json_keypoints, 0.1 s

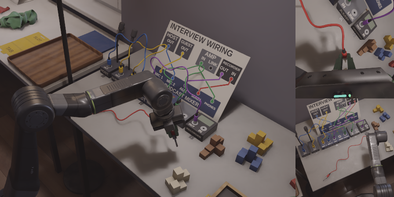R 591 -244 107, 33 -10 -94, 73 -60 33, 13. Base. Camera -89 -744 974, 56 52 -65, 70 -71 4
{"arm": {"points": [550.7, -232.1, 219.5, 578.3, -234.5, 101.5, 602.9, -254.5, 112.4]}, "base": [0.0, 0.0, 0.000]}

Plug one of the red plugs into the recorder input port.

{"arm": {"points": [562.9, -240.6, 221.0, 606.3, -240.2, 108.7, 619.4, -254.2, 115.6]}, "base": [0.1, -0.2, 0.000]}
